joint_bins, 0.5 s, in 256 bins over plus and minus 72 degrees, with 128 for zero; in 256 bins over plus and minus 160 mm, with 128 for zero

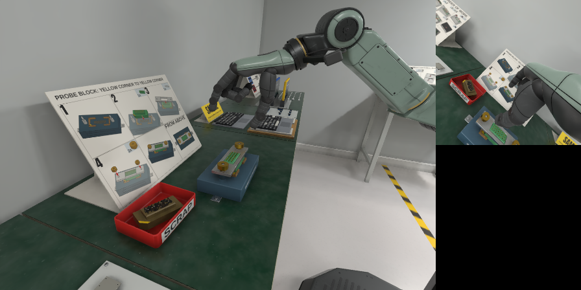R joints -37 -6 130 -6 -68 6, 475 298 221, 29 17 -94, 81 48 34, 56, tips 19 4 149, 19 107 150, 8 52 90, -13 49 79. Torso joints 729. Camera 206 703 353, 56 -72 -40, -78 -62 3

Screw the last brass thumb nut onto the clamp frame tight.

128 128 129 129 128 127 125 128 128 128 128 128 128 128 128 128 128 128 128 128
